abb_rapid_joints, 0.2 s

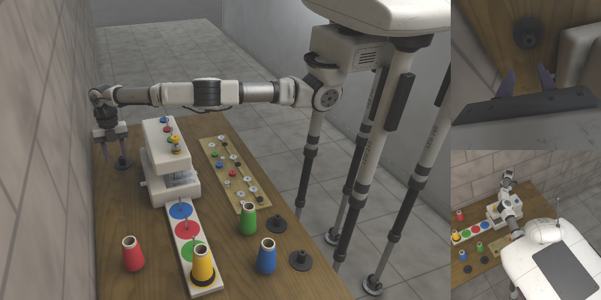R joints 3 97 115 41 74 85 47, 890 -215 74, 0 17 -99, -100 -2 0, 46. Torso joints 581. Base. Camera 846 795 775, -28 -76 -58, -94 34 0
MoveAbsJ [2.5,96.7,115.0,41.5,74.0,85.5,47.3], vmax, fine, tool0;
g_MoveTo 45.8;
Set_torso [581.2];
Set_base [0.0,0.0,0.0];

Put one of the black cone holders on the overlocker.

MoveAbsJ [4.8,95.9,114.9,38.1,73.0,87.1,40.2], vmax, fine, tool0;
